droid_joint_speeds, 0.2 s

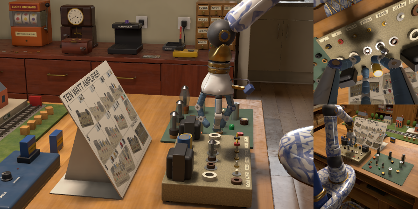R joints -38 12 -18 118 5 49 -23, 416 143 141, 3 1 -100, 76 65 3, 30, tips 0 -23 147, 20 12 146, -20 12 146. Torso joints 508. Base. Camera 341 1435 594, 17 -94 -30, -98 -18 0

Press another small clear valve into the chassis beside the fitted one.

[0.47, -0.08, -0.14, 0.26, 0.03, -0.14, -0.79, 0.78, 0.000, 0.000, 0.000, 0.000, 0.000, 0.000, 0.000, 0.000, 0.000, 0.000, 0.000, 0.000, 0.00]
